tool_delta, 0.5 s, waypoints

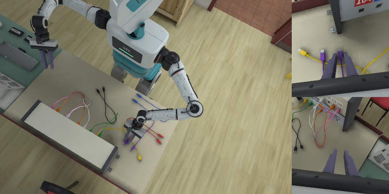R -434 1070 599, 0 87 -50, -100 0 0, 24. L 50 1303 209, -29 86 -41, -81 0 58, 24. Base. Camera 2099, 13 92 37, 99 -13 0

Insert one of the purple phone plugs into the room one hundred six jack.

R500500500 L499500501500500500476
